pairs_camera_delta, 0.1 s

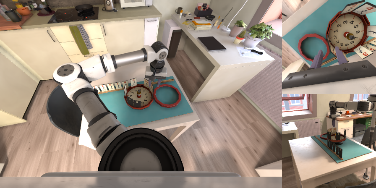R 80 -58 641, 0 59 81, -100 -7 5, 40. Base. Head 0 54. Camera 1421, 0 -59 -81

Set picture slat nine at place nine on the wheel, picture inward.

position x=-13 y=-18 z=-13 rotation rx=+0.0 ry=-3.8 rz=-5.3
